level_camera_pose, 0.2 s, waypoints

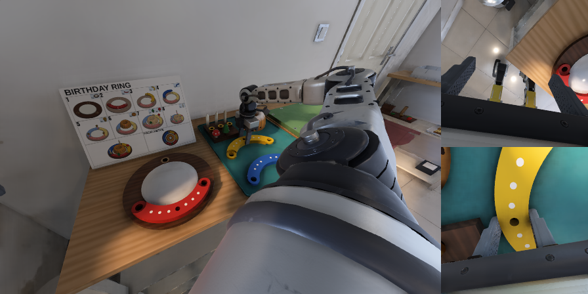R 110 414 552, 0 100 0, 45 0 -89, 42. L -399 203 88, 0 100 0, 58 0 81, 110. Base. Head -54 40. Camera 438, 0 64 77, 100 0 0
R528603388500600500545500411042 L400551272500600500558500581110 B500500500 E500500

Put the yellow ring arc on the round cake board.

R528602388500600500545500411032
